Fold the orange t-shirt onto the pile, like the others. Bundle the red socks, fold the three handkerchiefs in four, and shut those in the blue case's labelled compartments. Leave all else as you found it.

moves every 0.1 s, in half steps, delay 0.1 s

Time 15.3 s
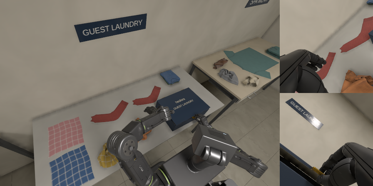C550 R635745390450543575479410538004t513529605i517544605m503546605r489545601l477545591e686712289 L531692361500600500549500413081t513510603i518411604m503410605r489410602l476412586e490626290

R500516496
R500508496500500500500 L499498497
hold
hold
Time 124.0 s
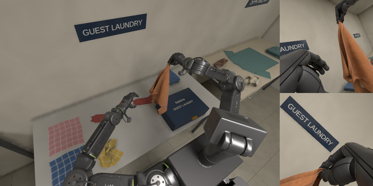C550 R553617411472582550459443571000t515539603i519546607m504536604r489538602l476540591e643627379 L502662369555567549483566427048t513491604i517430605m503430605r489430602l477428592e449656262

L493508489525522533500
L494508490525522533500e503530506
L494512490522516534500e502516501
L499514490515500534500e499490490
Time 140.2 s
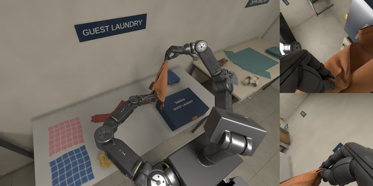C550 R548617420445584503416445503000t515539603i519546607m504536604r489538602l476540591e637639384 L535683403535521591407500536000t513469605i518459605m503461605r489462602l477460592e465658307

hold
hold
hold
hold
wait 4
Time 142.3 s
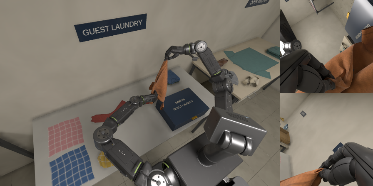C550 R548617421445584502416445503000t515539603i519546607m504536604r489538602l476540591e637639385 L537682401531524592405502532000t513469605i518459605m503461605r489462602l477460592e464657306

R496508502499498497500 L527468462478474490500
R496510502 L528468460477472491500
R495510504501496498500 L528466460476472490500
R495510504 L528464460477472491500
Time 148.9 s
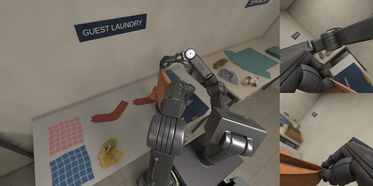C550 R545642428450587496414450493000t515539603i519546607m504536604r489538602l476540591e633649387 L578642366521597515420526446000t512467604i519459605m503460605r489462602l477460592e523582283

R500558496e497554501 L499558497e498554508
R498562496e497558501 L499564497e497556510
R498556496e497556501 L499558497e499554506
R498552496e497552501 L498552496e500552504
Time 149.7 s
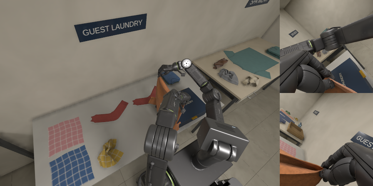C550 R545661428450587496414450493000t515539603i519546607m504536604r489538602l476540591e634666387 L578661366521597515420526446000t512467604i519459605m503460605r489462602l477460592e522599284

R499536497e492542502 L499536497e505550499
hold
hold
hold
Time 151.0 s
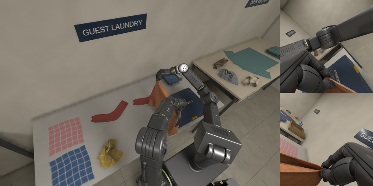C550 R540671426450587496413450494000t515539603i519546607m504536604r489538602l476540591e632676387 L575676364522597514418526449000t512467604i519459605m503460606r489462602l477460592e512611288

R436550463501508503500 L445566463502510497500e385548526
R431554455501508503500 L439562458502508497500
R428558453501510503500 L434560455503508495500
R426560452501510503500 L431560455503506495500i495527483
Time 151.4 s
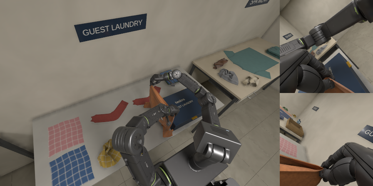C550 R530680421450586498414449497000t515539603i519546607m504536604r489538602l476540591e631679388 L566686359525596514417529453000t513467604i519459605m503460606r489462602l477460592e496617291

R426562452501510503500 L430560457503506495500
R428562453501508503500 L432560458500506496500
R428564453501508503500 L434562459500506496500
R431566455501508503500e464512502 L435564460500506496500
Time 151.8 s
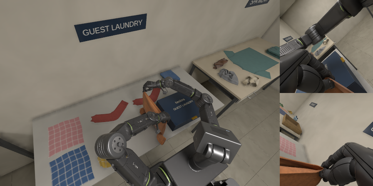C550 R517691414448586501414448502000t515539603i519546607m504536604r489538602l476540591e627683388 L554697352529595515416533457000t513467604i519459605m503460606r489462602l477460592e480626289

R431566455501508503500e460508502 L437566461502504497500
R435568457501508503500e455508502 L438566459
R435572457501510503500i495469483e453510501 L440568460501502498500
R436574458501510503500 L440568463502502497500
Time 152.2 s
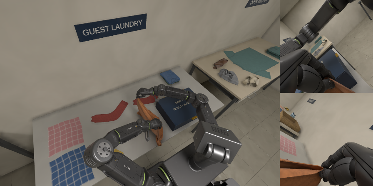C550 R504703407447585504415447507000t515539603i519546607m504536604r489538602l476540591e621684389 L543709345532594515416535459000t513467604i519459605m503460606r489462602l477460592e467637285

R439574458501508503500 L442570464
R440574460499508502500 L444570465500500496500
R440576460501508503500 L444572465500498496500
R441578461501510503500 L446574466
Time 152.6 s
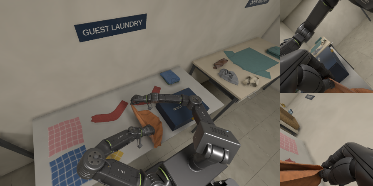C550 R492718399447584507416446512000t515539603i519547607m504536604r489538602l476540591e609692388 L531723339535592516417539460000t513467604i519459605m503460606r489462602l477460592e457652276

R443580462501510503500t505538470 L446574466502498497500
R445582463501510503500 L447576467502496497500
R446582466501508503500 L448576465502496497500
R447584464502508501500 L449576468502496497500e480578451
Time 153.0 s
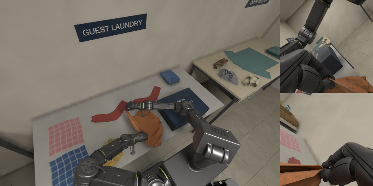C550 R482731394446584509418445516000t515539603i519547607m504536604r489538602l476540591e601704384 L523735334537591518419541459000t513467604i519459605m503460606r489462602l477460592e452661270

R448584465502508501500 L452576467501496498500e484584444
R450584466501508503500 L451578469501496498500e488580445
R449584468502508504500 L451578469501494498500e494578446
R449586468502508504500 L451578469502494497500
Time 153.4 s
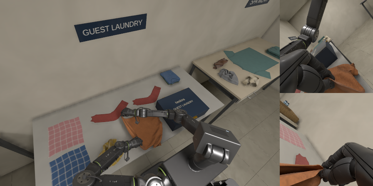C550 R471748388446583512419444519000t515539603i519547607m504536604r489538602l476540591e589719372 L512750328539590521421544457000t513467604i519459605m503460606r489462602l477460592e449678258

R451586469502510501500 L451578469502494497500e505564455
R453580470502510501500 L451572469502494497500e507556460
R454576471502508501500e431520423 L453568470501494498500e508550466
R459568474501506503500e433510431 L458560473501494498500e507538476
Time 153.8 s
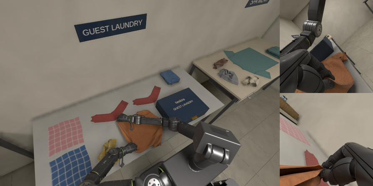C550 R462763382446583515421444523000t515539603i519547607m504536604r489538602l476540591e577727359 L503763323540589523424546455000t512467604i519459605m503460606r489462602l477460592e450689250

R466554478501506503500e439500437 L466548478
R481534485 L480530486
R493514492
hold
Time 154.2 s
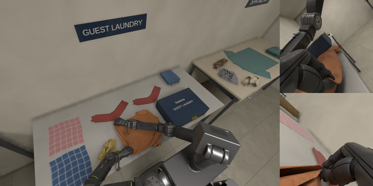C550 R457770380445582516422443525000t515539603i519547607m504536604r489538602l476540591e570727352 L498770320541588524425547454000t512467604i519459605m503460606r489462602l477460592e450692248

hold
R503498499
hold
hold
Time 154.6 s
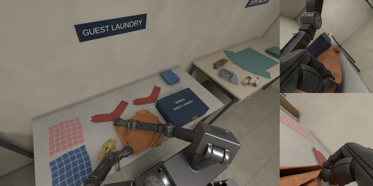C550 R457770380445582517422443525000t515539603i519547607m504536604r489538602l476540591e570727351 L498770320540588524425547454000t512467604i519459605m503460606r489462602l477460592e450692249

hold
hold
R506498501
R508496502 L506500501
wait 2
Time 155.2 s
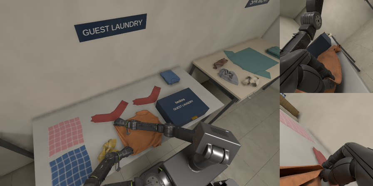C550 R458770380445582517422443525000t515539603i519547607m504536604r489538602l476540591e570727351 L499770320540588524425547454000t512467604i519459605m503460606r489462602l477460592e450692249

hold
R503498499 L503498499
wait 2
Rt504535475i496471485m501492494r500502501l500501501 Lt507460473i496524485m502512492r500498500l499499500
Rt501517490i498486494m500504499r499509501l498508502 Lt503477488i498509494m501500497r499490501l498494501
Rt498490500i499506498m500517501r498520501l499518501 Lt501504499i500489500m500489499r499481501l499481501
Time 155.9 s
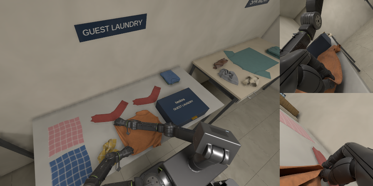C550 R458770380445582517422443525000t515539603i519547607m504536604r489539602l476541592e570727351 L499770320540588524425547454000t512467604i518458605m503460606r489461602l477460592e450692249

Rt497478501i499510498m500527503r499520501l500521500 Lt500516501i500481500m500480500r500482500l499479500
Rt496474502i498515498m500524502r500513500l501515499 Lt500520501i499481500m500481500l501483499
Rt498480501i499513499r502508499 Lt500517501i499486500r501491499l501493499
Rt500493500i499506500m500503499l501503499 Lt500506500i499496500m500495500l501496499
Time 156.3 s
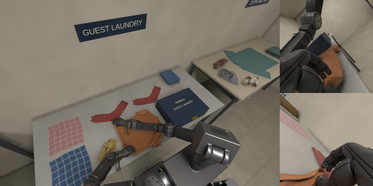C550 R458770380445582517422443525028t512519604i518559605m504561606r488558603l476561592e570727351 L499770320540588524425547454028t513480605i518440605m503440605r489443602l476439592e450692249

hold
Rt500502501 Lm500501500
Rt500502500m500499500 Lt500499500
Rt500501500
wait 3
R503492499 L503492499
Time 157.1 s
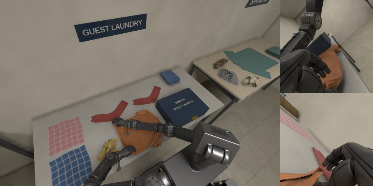C550 R458770380445582517422443525032t513517604i517562605m504562605r490562602l476563592e570727351 L499770320540588524425547454032t513483604i517438605m503438605r489438602l476436591e450692249

R504480498 L501482498
R506468497 L498468499
R511456497e519486539 L497458498
R519446499501498498500e528472555 L493448500499498502500
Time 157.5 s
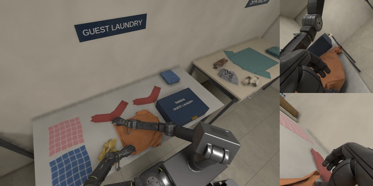C550 R458766380445582517422443525032t513517604i517562605m504562605r490562602l476563592e573727354 L498766320540588524425547454032t513483604i517438605m503438605r489438602l476436591e451690246

R530438504500498496500e537458572 L492440502498494503500
R547432511498496492500e547446583 L485432505494490506500
R563428518495494485500e556432590 L479428509492484509500
R577422524495492481500e563418590 L474422513490482513500
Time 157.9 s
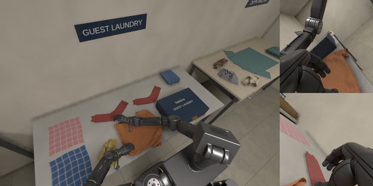C550 R463756381448584516420445524032t513517604i517562605m504562605r490562602l476563592e578722364 L496756321537590524425544450032t513483604i517438605m503438605r489438602l476436591e451687242

R586420527494490478500 L471420513488480514500
R592418528494490478500 L470418515487478515500
R594416529494490478500 L468418516487478515500
R594416529494490478500 L469418517487478515500
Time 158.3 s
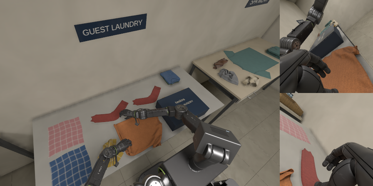C550 R480741386459590511412457521032t513517604i517562605m504562605r490562602l476563592e594703382 L489741324524595520430532436032t513483604i517438605m503438605r489438602l476436591e454682233

R594416529492490477500 L469418517488478514500
R595420532494490478500e571386532 L471422518488476514500
R598422534493490480500e575400523 L476424518487478511500
R601424533495490481500 L476428521487478511500
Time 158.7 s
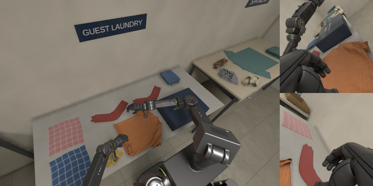C550 R497728391470595506406469517032t513517604i517562605m504562605r490562602l476563592e607684388 L483727327514598515437521425032t513483604i517438605m503438605r489438602l476436591e454681231

R603426534497488482500 L480430523485480510500
R604432532498488480500 L480436523486480508500
R603434534498488480500 L481436524486480508500
R604434532498488480500 L480436523486480508500
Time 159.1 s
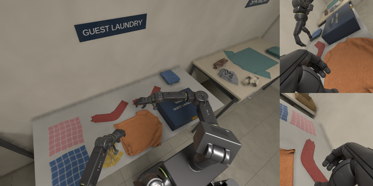C550 R513717396479598503403479513032t513517604i517562605m504562605r490562602l476563592e618676389 L479717330508599509445512418032t513483604i517438605m503438605r489438602l476436591e453677234

R604432535498488483500 L480436523486480508500
R605432533498488483500e563470488 L481436524486482508500
R604432535498488480500 L481436524486482508500
R601434533498488480500 L482436522486482508500
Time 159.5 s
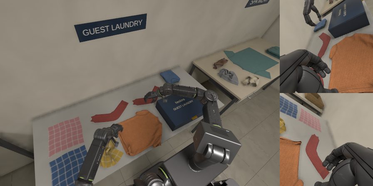C550 R534705403491600501401491505032t513517604i517562605m504562605r490562602l476563592e633670386 L475705335502600499456501410032t513483604i517438605m503438605r489438602l476436591e452671242

R597436533498488480500 L482440522486480508500
R590442529498490483500e533474487 L484446520488482509500e507436536
R580448526499492486500e528474488 L486452517491486508500e513426529
R561460519499494490500e519480490 L489462512494490506500e516432516
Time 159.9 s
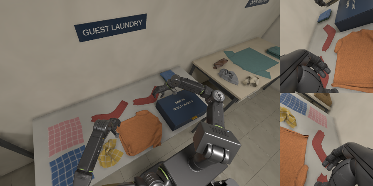C550 R550695408501600500400501499032t513517604i517562605m504562605r490562602l476563592e640666384 L471695339498600492466491406032t513483604i517438605m503438605r489438602l476436591e452661248

R538474510 L493478505496494502500
L497490501
hold
hold
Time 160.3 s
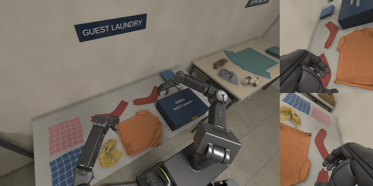C550 R555692409504600499400504498032t513517604i517562605m504562605r490562602l476563592e642665383 L471692340497599490468490406032t513483604i517438605m503438605r489438602l476436591e454656249

hold
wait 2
R499500497 L502500497
hold
hold
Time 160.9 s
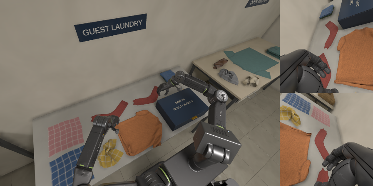C550 R554692409504600499400504498032t513517604i517562605m504562605r490562602l476563592e642665383 L471692339497599490468490406032t513483604i517438605m503438605r489438602l476436591e454656249

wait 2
L503498499
L511500504504504498500
L530502515509512492500
L555504529519522483500
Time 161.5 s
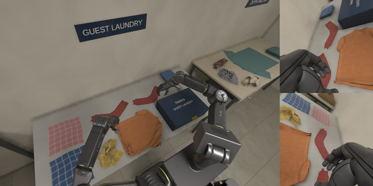C550 R554692409504600499400504498032t513517604i517562605m504562605r490562602l476563592e642665383 L471692340498600491467491406032t513483604i517438605m503438605r489438602l476436591e453657250

L580500546531530474500
L599496557542532464500
L612488565551532456500e489526531
L617478570560524449500e489532535
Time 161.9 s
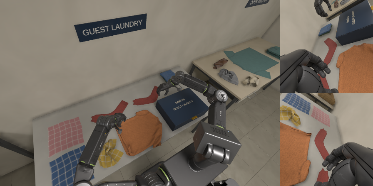C550 R554692409504600499400504498032t513517604i517562605m504562605r490562602l476563592e642665383 L483693347511599505453509412032t513483604i517438605m503438605r489438602l476436591e452658253

L610466573567512444500e488540537
L592462576566494441500e487552539
L559466578561472443500e489558540
L522484578549450447500e489572540
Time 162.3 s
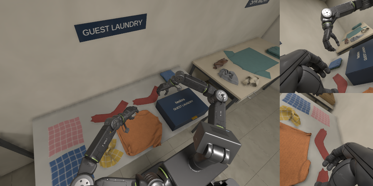C550 R554692409504600499400504498032t513517604i517562605m504562605r490562602l476563592e642665383 L506686363545580541459559431032t513483604i517438605m503438605r489438602l476436591e450666261

L487514571531432455500
L458558557507420467500e494586531
Re497498501 L441600533483416481500e498586524
L440638504458420492500e501582519
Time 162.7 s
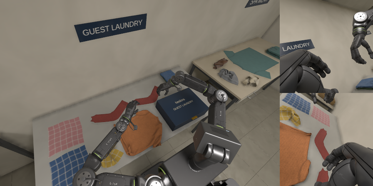C550 R554692409504600499400504498032t513517604i517562605m504562605r490562602l476563592e642665383 L503689376540560570503575434032t513483604i517438605m503438605r489438602l476436591e449679266

L447666472438430503500e504576514
L461678440422444510500e507576508
L478674414416460514500e510570506
L493656397415474515500e511560504
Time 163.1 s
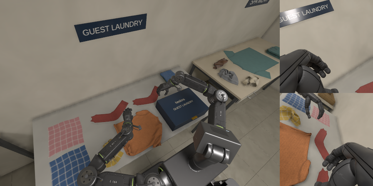C550 R554692409504600499400504498032t513517604i517562605m504562605r490562602l476563592e642665383 L494714373515579559530553421032t513483604i517438605m503438605r489438602l476436591e450689267

L505630392420486514500e511550502
L510600399430494513500e508538502
L511572416444500509500e508532502
L508544442462502506500e504522500
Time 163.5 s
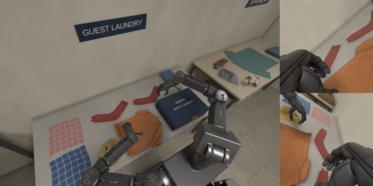C550 R554692409504600499400504498032t513517604i517562605m504562605r490562602l476563592e642665383 L493741352502599513538511408032t513483604i517438605m503438605r489438602l476436591e452700267

L505522468
hold
hold
L502500497497500501500
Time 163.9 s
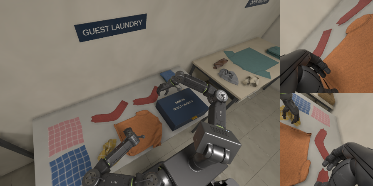C550 R554692409504600499400504498032t513517604i517562605m504562605r490562602l476563592e642665383 L494745347500600501537501407032t513483604i517438605m503438605r489438602l476436591e452702267

hold
Rt500498500i500501500m500502500r500502500l501502500 Lt500501500i500499500m500499500r500499500l500499500
R496512491t500496500i500504500m500504500r500504500l501504500 L501500498t500507500i500493500m500493500r500493500l501494500
R489528482502504501500 L501502498t500512500i500488500m500488500r500488500l501490501
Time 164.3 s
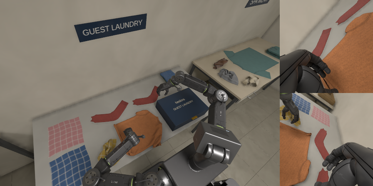C550 R554692409504600499400504498033t513516604i517562605m504562605r490563602l477564592e642665383 L494745346500600500537500407033t513483604i517438605m503438605r489437602l476436591e452702267

R479554469502508501500 L501508498t500517500i500484500m500484500r500484500l500485498e498492503
R470574457502510501500 L501512498t500518500i500482500m500482500r500483500l500485496e498492503
R463590448499512502500 L500514500r500487500l500491496e498494503
R460596445499514502500 L503516499e499502502
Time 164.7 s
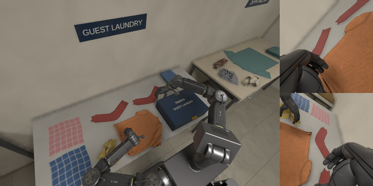C550 R551700405504600500400504502040t513513604i517565605m503565605r490566602l477567592e642667383 L494746346500600500537500407065t513499605i517421606m503422606r489421602l477422591e452701267

R459596444501514503500 L503516499l499496498
R459596444501514503500 L503516499
R460596442501514503500 L503516499
R461596443501514503500 L503516499
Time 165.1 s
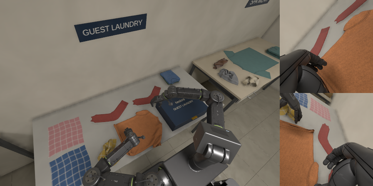C550 R543717396503600500401503510040t513513604i517566605m504566605r490566602l477567592e639671385 L494749347500600500537500407079t513506604i517415605m503415605r489414602l477417589e452701268

R460596445501514503500 L503514499l500498499
R460596445501514503500e449538512 L503514499
R459598444501514503500e445544512 L503516499
R460598445501514503500 L503516499
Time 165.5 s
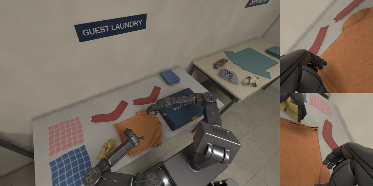C550 R535737385502600500402502520040t513513604i517566605m504566605r490566602l477567592e629679388 L494753347500600500537500407079t513506604i517415605m503415605r489414602l477415588e452704268

R463594448501512503500 L502522501
R466590455 L504532500
R471586462 L506544501
R473584466502502501500 L506552501500502500500e509518505
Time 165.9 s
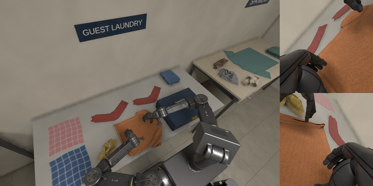C550 R528753377501600500403501526040t513513604i517566605m504566605r490566602l477567592e620690388 L495757347500600500537500407079t513506604i517415605m503415605r489414602l477415587e453706268

R479576472 L506552501
R484566479 L504548500
R492552486 L505542499
R497540494 L503534499
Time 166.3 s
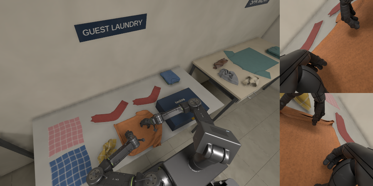C550 R524765373501600500404501527040t513513604i517566605m504566605r490566602l477567592e615697387 L495766347500600499536499407079t513506604i517415605m503415605r489414602l477415587e454709269

R499528497 L501528498
R501520498 L501520498
R503512499 L501514498
hold
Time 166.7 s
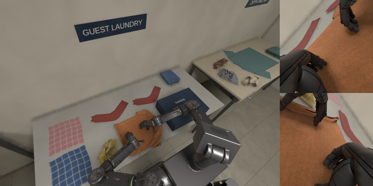C550 R524772372500600500404500526040t513513604i517566605m504566605r490566602l477567592e614702386 L495772348500600500536500407079t513506604i517415605m503415605r489414602l477415587e456712269

hold
hold
R501502498
R501504498
R501504498
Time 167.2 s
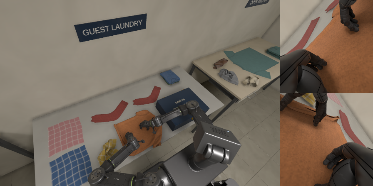C550 R524773372500600500404500527040t513513604i517566605m504566605r490566602l477567592e614702386 L495772347500600500536500407079t513506604i517415605m503415605r489414602l477415587e456712269

hold
hold
hold
R501502498
hold
